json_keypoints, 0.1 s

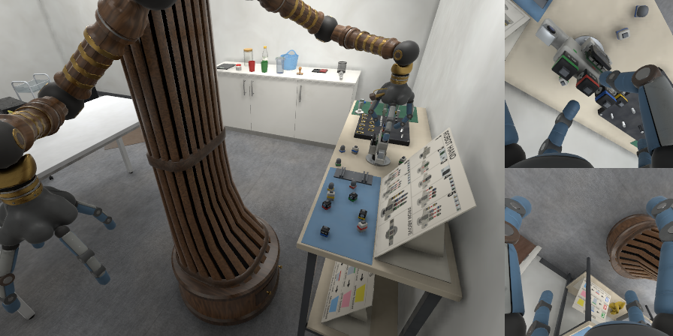R 50 -639 981, 0 0 -100, 0 100 0, 195, tips 0 -110 179, 109 0 179, 0 109 179, -109 0 179. L 643 371 963, 2 8 -100, -100 0 -2, 50, tips 0 34 179, 140 0 161, 0 -35 179, -140 0 160. Base. Camera 581 -784 1448, -37 74 -56, 90 43 -3
{"right": {"points": [49.7, -638.8, 1100.7, 49.9, -746.6, 980.8, 49.4, -531.2, 980.6], "thumb": [0.0, -109.6, 178.9], "index": [109.4, 0.0, 179.0], "middle": [0.0, 109.4, 179.0], "ring": [-109.4, 0.0, 179.0]}, "left": {"points": [640.7, 361.8, 1082.6, 607.6, 371.0, 962.4, 677.4, 371.1, 963.5], "thumb": [0.0, 34.5, 178.8], "index": [139.8, -0.3, 161.0], "middle": [-0.4, -34.9, 178.8], "ring": [-140.3, 0.1, 160.4]}, "base": [0.0, 0.0, 0.000]}

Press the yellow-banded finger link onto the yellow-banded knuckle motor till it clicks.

{"right": {"points": [49.9, -638.8, 1100.5, 50.0, -746.6, 980.6, 49.5, -531.2, 980.5]}, "left": {"points": [640.8, 362.2, 1096.9, 607.7, 371.2, 976.7, 677.2, 371.3, 977.7], "thumb": [0.0, 34.2, 178.4], "index": [140.2, -0.3, 160.7], "middle": [0.3, -35.5, 178.6], "ring": [-140.6, 0.1, 160.1]}, "base": [-0.1, 0.1, 0.000]}
